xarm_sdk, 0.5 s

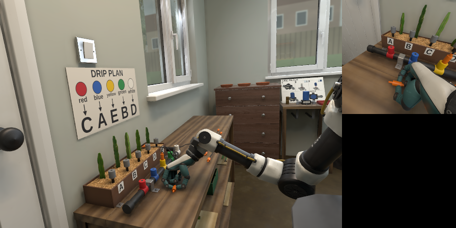R 560 -249 -3, -7 48 -88, 99 16 0, 1, tips 17 34 107, 21 57 108, 6 43 68, -10 40 61, -21 40 55. Base. Camera 219 345 409, 48 -86 -18, -88 -47 -8
arm.set_servo_cartesian([559.7, -249.3, -2.9, 179.8, -28.9, 99.2])
arm.set_gripper_position(9)
arm.move_thumb(17.1, 34.0, 106.5)
arm.move_index(21.2, 56.7, 108.4)
arm.move_middle(6.0, 43.4, 68.3)
arm.move_ring(-9.6, 39.7, 60.8)
arm.move_little(-20.7, 39.8, 55.1)
base.move(0.0, 0.0, 0.0)

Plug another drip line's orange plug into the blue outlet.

arm.set_servo_cartesian([560.0, -249.3, -3.6, 179.8, -28.9, 99.2])
arm.set_gripper_position(2)
arm.move_thumb(19.3, 46.3, 99.2)
arm.move_index(20.7, 43.8, 100.8)
arm.move_middle(6.1, 44.4, 62.8)
arm.move_ring(-10.5, 41.3, 56.5)
arm.move_little(-21.0, 40.6, 52.4)
base.move(0.0, 0.1, 0.0)
